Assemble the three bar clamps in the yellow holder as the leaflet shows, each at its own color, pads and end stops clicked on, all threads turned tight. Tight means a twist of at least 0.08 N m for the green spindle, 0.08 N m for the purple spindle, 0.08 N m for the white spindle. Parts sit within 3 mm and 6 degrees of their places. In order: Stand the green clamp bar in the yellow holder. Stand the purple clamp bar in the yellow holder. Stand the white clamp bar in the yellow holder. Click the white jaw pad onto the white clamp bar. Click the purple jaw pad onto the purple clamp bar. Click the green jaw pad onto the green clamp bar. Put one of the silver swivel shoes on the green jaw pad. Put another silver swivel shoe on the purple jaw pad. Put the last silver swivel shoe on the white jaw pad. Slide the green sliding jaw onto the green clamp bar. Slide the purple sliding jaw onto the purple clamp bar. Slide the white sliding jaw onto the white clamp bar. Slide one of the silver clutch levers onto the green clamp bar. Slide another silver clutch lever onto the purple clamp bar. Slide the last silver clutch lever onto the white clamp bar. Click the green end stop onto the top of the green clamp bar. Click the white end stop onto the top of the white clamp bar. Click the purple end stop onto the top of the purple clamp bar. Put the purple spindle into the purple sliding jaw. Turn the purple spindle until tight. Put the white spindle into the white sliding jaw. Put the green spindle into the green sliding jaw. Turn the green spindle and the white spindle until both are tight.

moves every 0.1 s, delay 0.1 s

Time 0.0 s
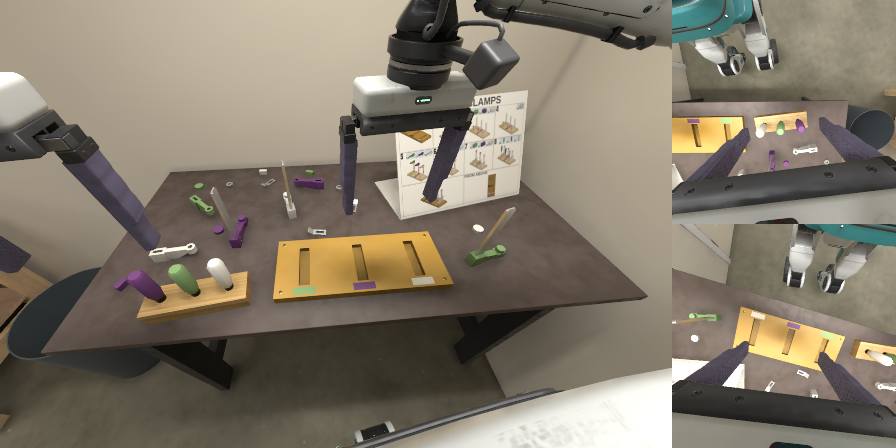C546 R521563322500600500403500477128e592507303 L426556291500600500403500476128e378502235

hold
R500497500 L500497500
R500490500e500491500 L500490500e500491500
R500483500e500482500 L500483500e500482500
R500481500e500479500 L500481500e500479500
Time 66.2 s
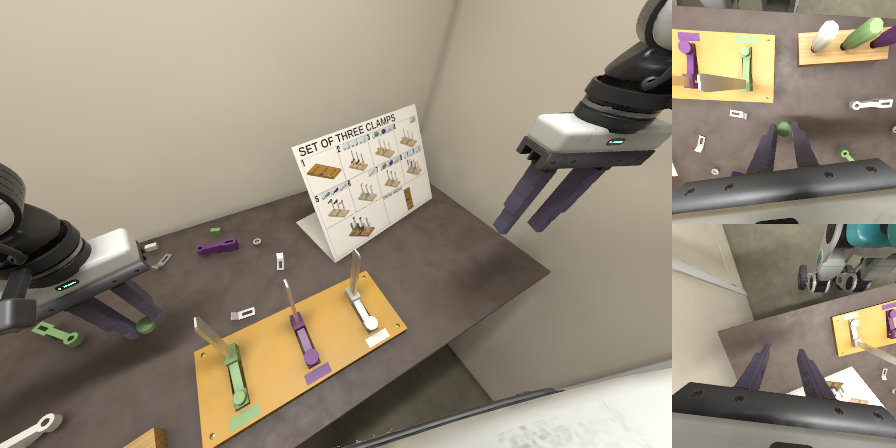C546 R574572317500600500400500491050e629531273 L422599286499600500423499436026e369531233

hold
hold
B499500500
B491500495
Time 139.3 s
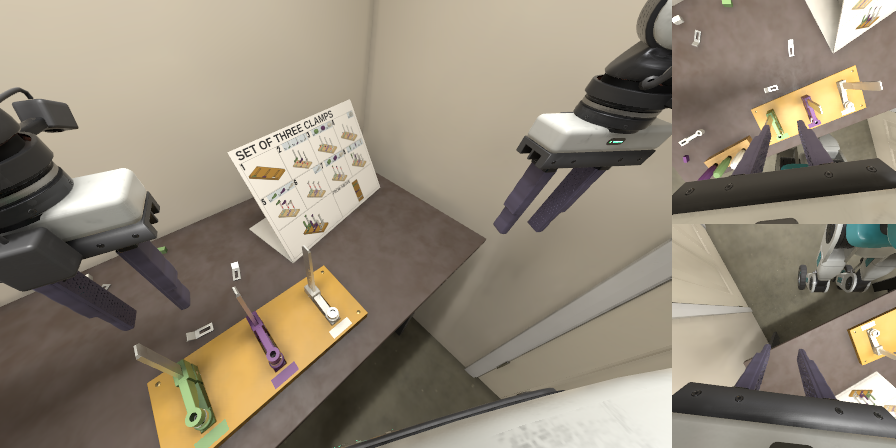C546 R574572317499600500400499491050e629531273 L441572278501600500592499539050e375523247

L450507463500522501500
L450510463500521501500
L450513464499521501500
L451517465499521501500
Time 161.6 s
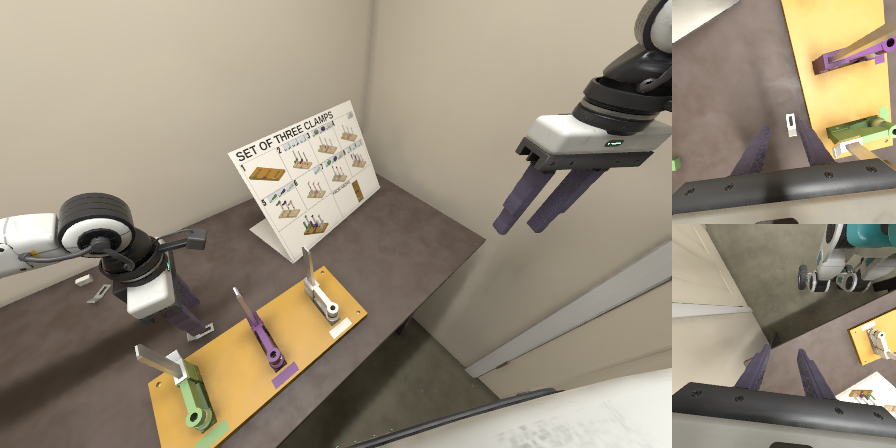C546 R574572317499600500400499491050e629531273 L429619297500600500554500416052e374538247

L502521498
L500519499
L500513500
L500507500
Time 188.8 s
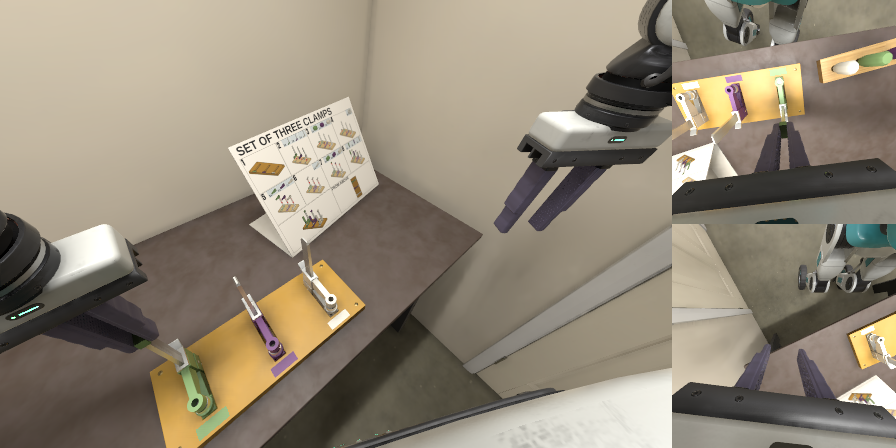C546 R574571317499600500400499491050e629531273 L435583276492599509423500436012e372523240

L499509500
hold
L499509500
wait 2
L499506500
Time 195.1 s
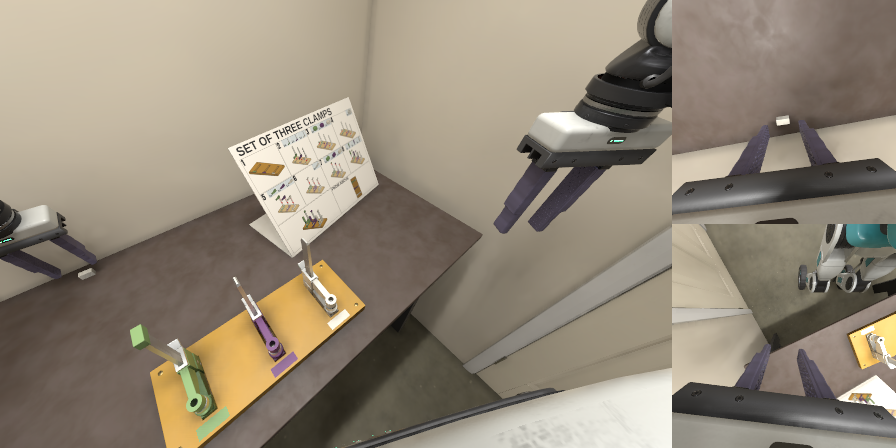C546 R574571317499600500400499491050e629531273 L344618326486598517420499439055e372541243

L500519500
L500513500
L500507500
hold
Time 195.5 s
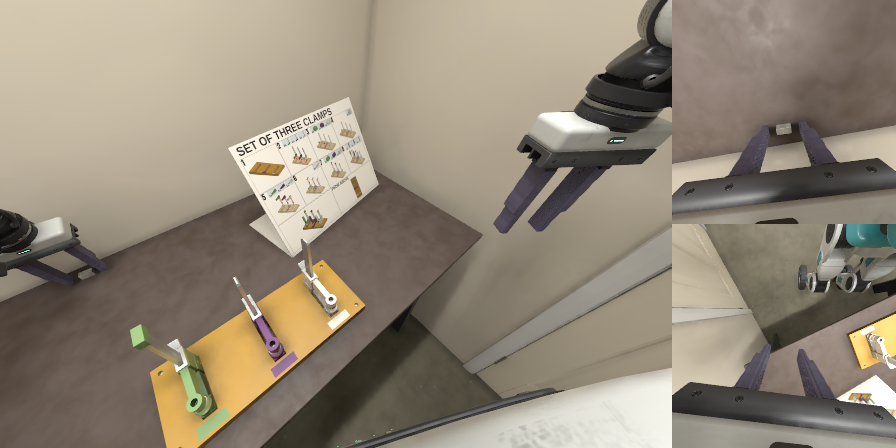C546 R574571317500600500400500491050e629531273 L344626326487598518420500439055e372545243

hold
L500499500500500500460
L500499500500500500460
L500500500500500500460
L500500500500500500460
L500500500500500500473
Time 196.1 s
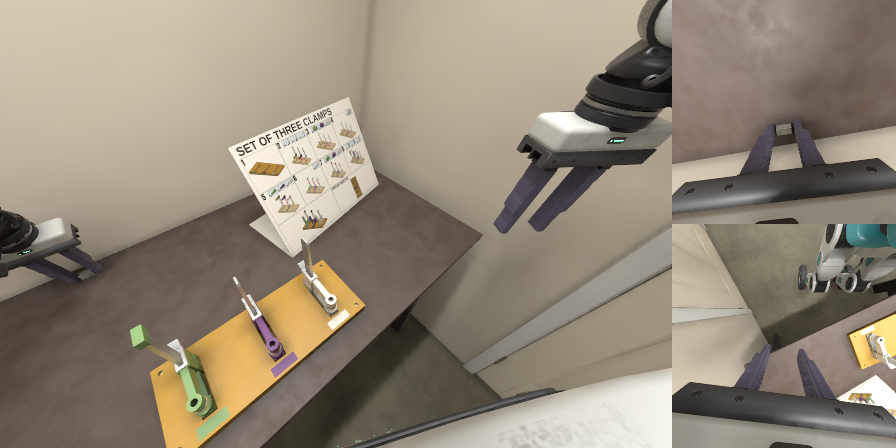C546 R574571317499600500400499491050e629531273 L344626326486597518420500439027e372545243

hold
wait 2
L503494500
L507487499500498500500
L518482498500493500500
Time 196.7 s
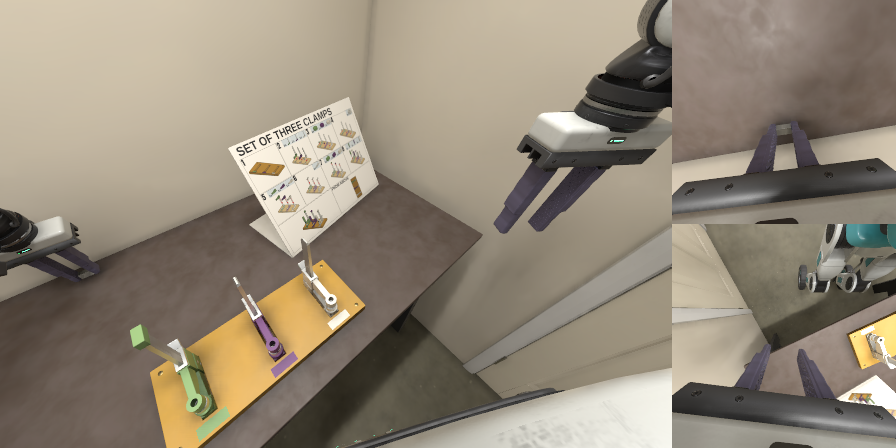C546 R574571317500600500400500491050e629531273 L345625326486597518421500439027e372544243

L532482498500489500500
L543481497499486500500
L550480496499484499500
L554480497500482499500e502488507
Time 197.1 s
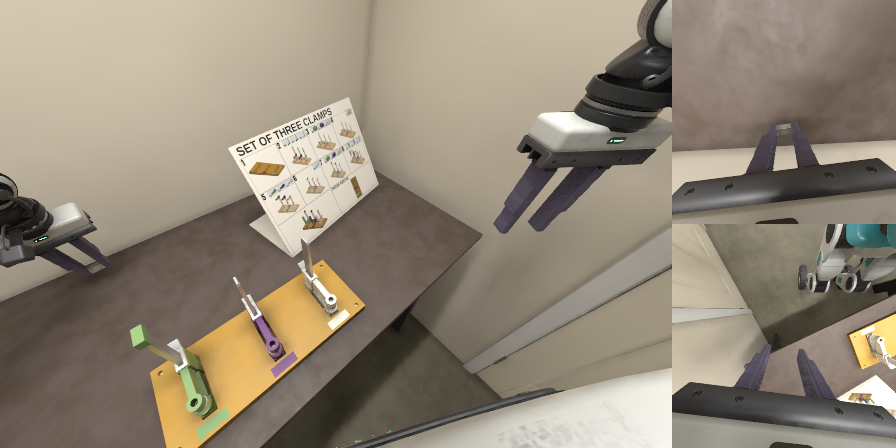C546 R574571317500600500400500491050e629531273 L358617325483597515431500428027e371541240

L555481496500481499500
L555481496499481499500
L556481496499482499500
L556480496499482499500
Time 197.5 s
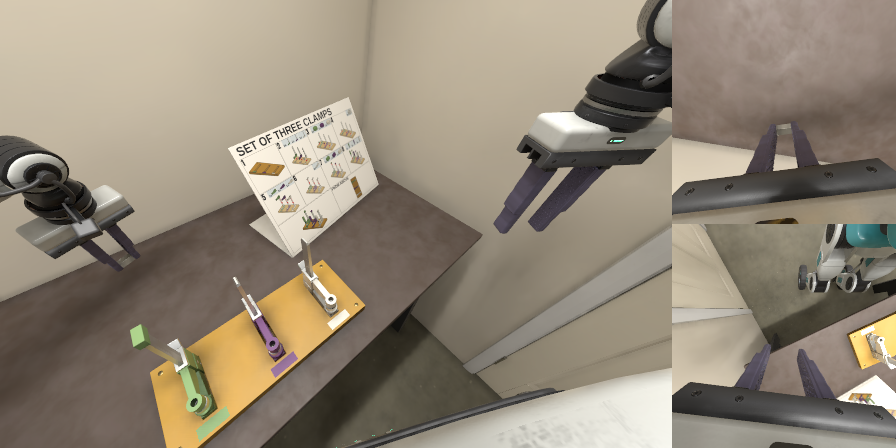C546 R574571317500600500400500491050e629531273 L385607324480597510457500410027e373536245

L555480496500482499500
L555481496500481500500
L555481496500481500500
L556480496499482499500
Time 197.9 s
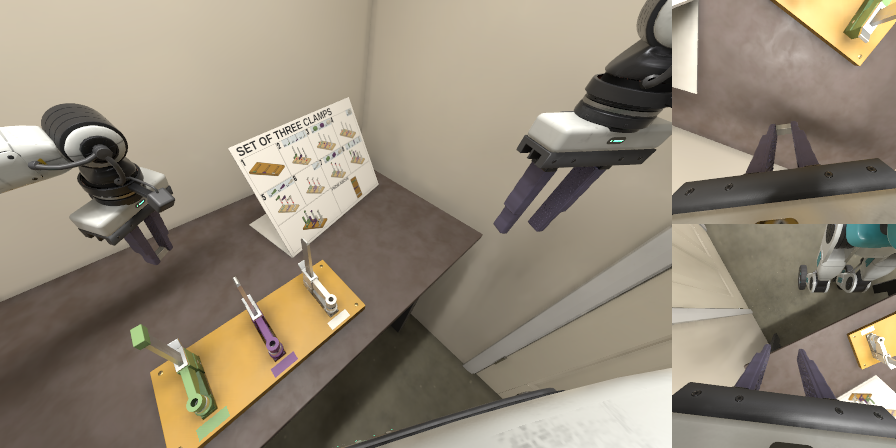C546 R574571317500600500400500491050e629531273 L410599322478597504484501401027e380533256

L556481496499482499500e529488529
L555481496500481500500e532482527
L555481496500481500500e535476524
L555480496500482499500e537475521
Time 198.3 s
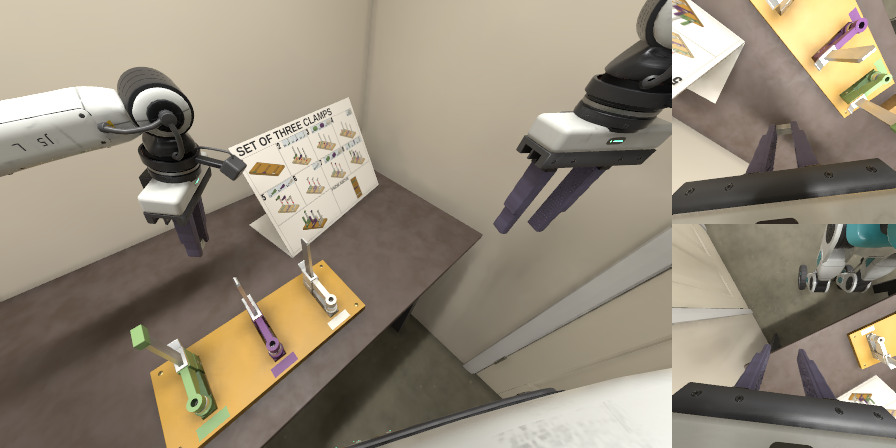C546 R574571317500600500400500491050e629531273 L431591321478597498509500400027e393527269

L555480496500482499500e540476519
L555481496500482499500e541481517
L556481496501482500500e544479513
L555482496501482500500e546480510
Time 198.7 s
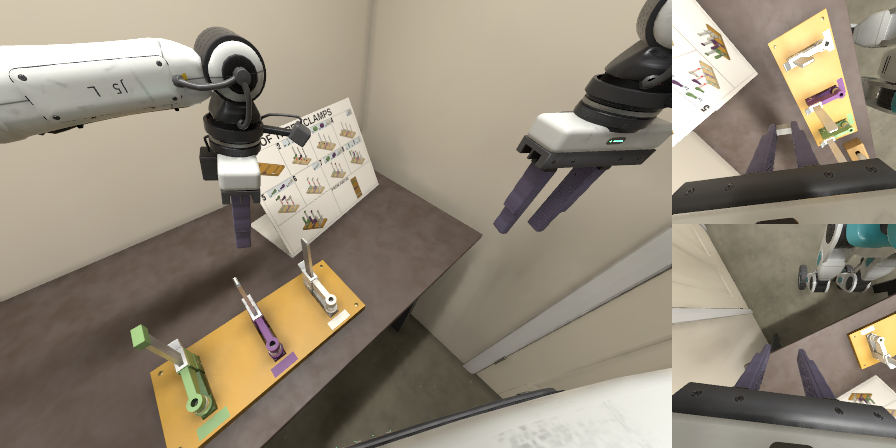C546 R574571317500600500400500491050e629531273 L459581319480597491539500408027e411517279

L553483496500483499500e544487508
L545488497500485499500
L535494498501488500500
L521501499501493500500
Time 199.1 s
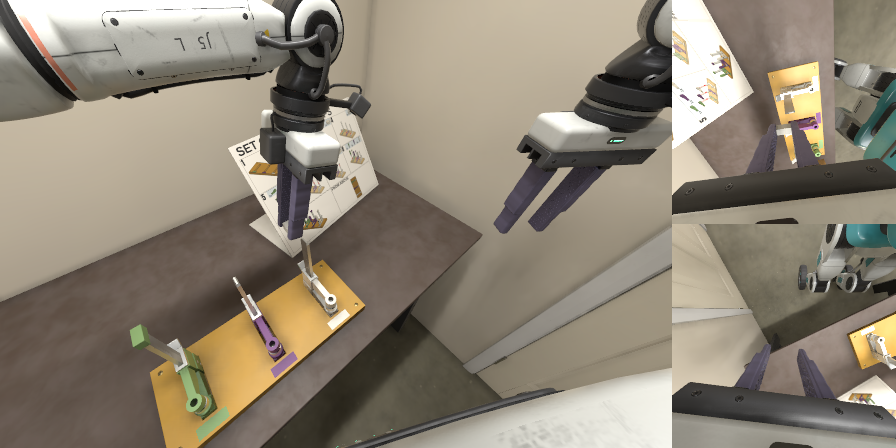C546 R574571317500600500400500491050e629531273 L481575318482597486561500421027e430511283

L509507499500497499500
L502506500
hold
hold
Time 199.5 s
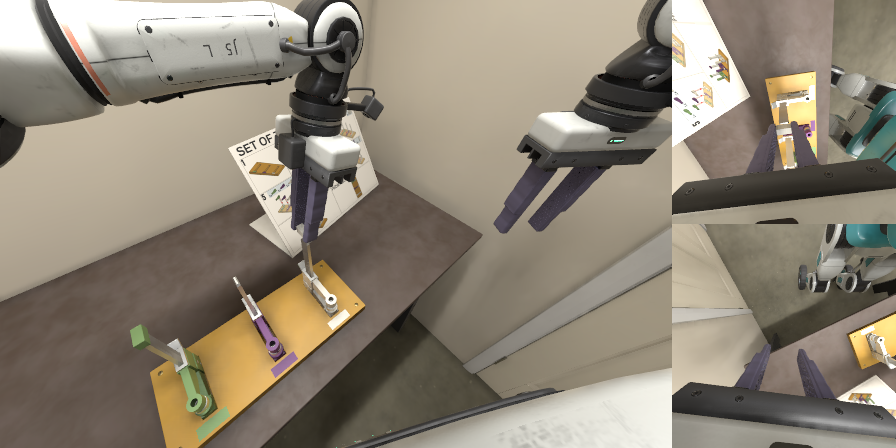C546 R574571317500600500400500491050e629531273 L485576317483598486565500424027e435512284

hold
L500501500
hold
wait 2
L500505499
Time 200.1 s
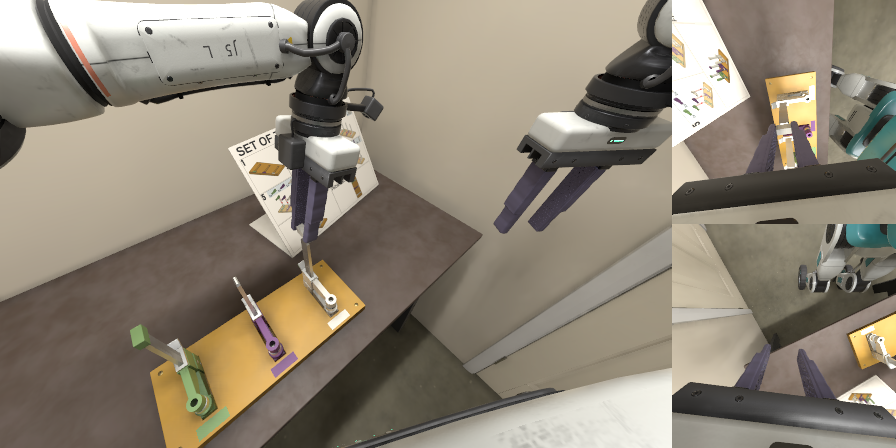C546 R574571317499600500400499491050e629531273 L485577317483598486564500424027e435512284

L500509499
L500509500
L500507500
L500505500
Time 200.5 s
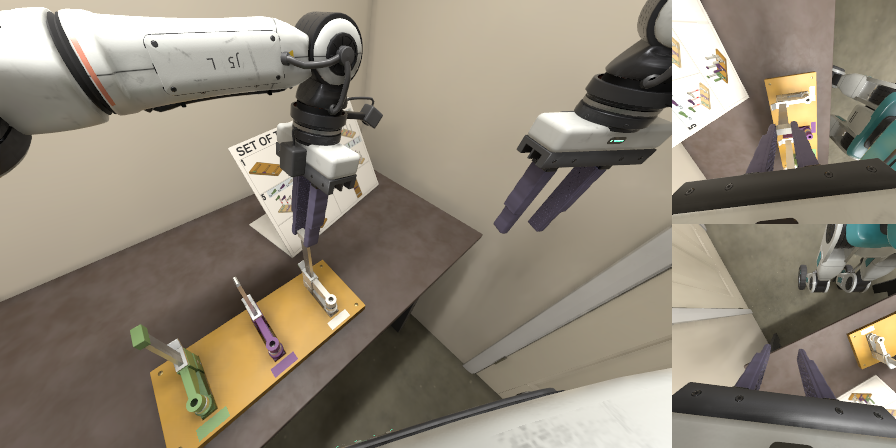C546 R574571317500600500400499491050e629531273 L485580317483598486565500424027e434513284

L500505500
L500505500
L500505500
L500505501
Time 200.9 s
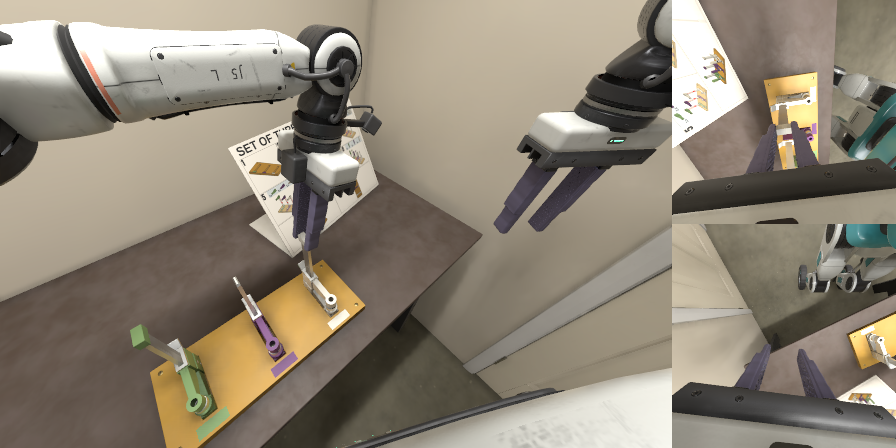C546 R574571317500600500400500491050e629531273 L485582317483598486564500424027e434514284

L500506500
L500508500
L500509500
L500510500
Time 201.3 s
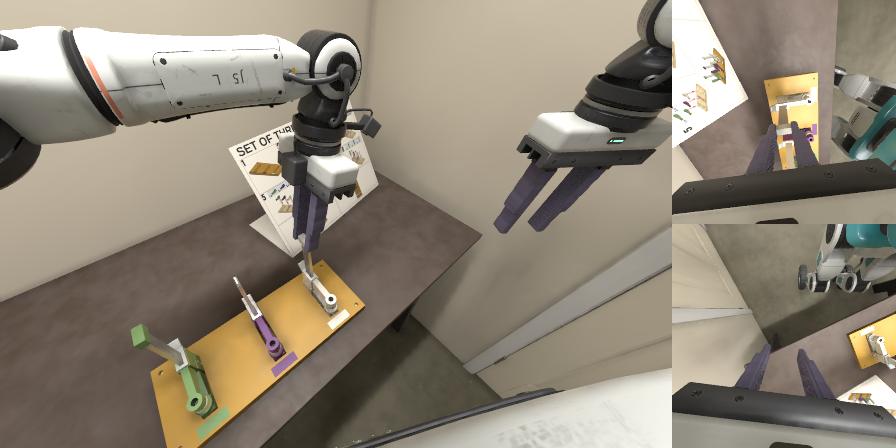C546 R574571317499600500400499491050e629531274 L485583317483598486565500424027e434515285

hold
hold
L501506501
L501504500
L500501500
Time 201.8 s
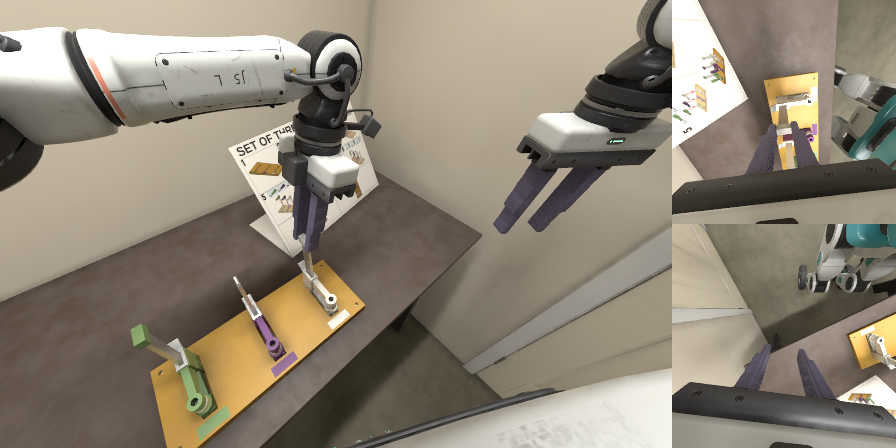C546 R574571317500600500400500491050e629531273 L485583317483597486565500424027e434515285

L500498500
L500496500
L501494500
L501494500
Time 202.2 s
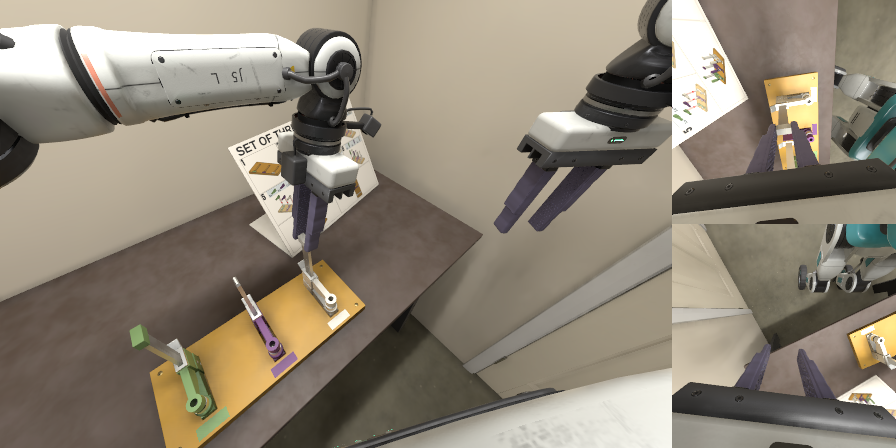C546 R574571317500600500400500491050e629531273 L485582317483598486564500424027e434514284

hold
hold
L500498500
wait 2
L500500500
L500502500
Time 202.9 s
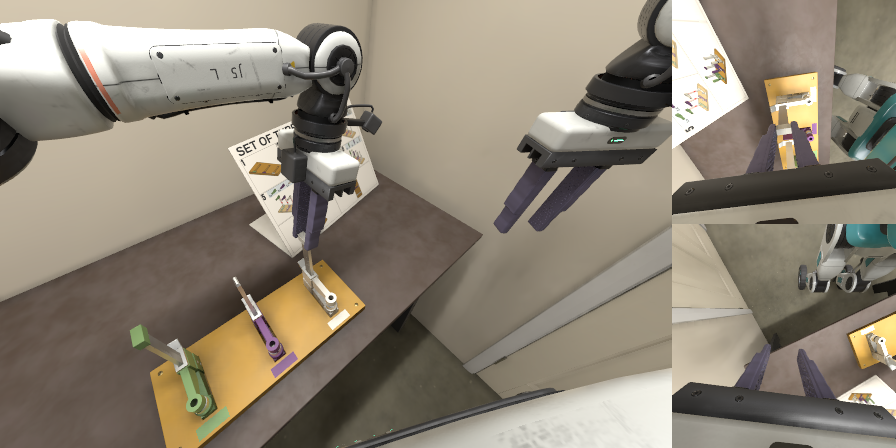C546 R574571317500600500400500491050e629531273 L485581317483598486564500423027e434514284

L500503500
L500502500
hold
hold
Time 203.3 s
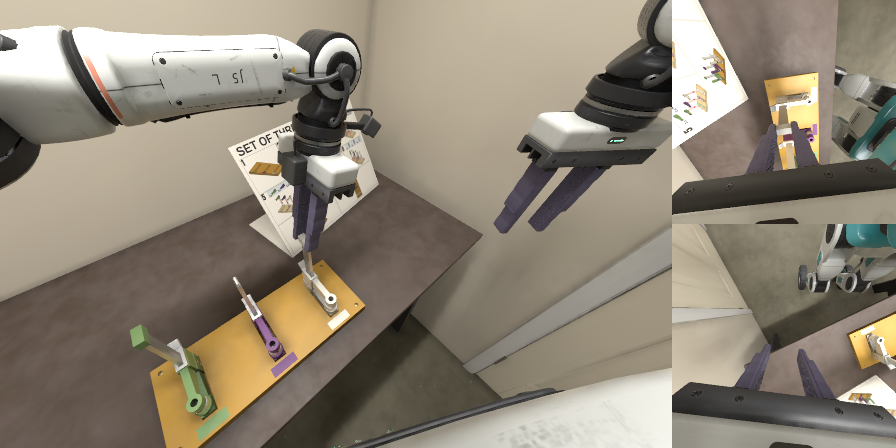C546 R574571317500600500400500491050e629531273 L485583317483598486564500424027e434515284

L501500499500500500516
hold
hold
hold
hold
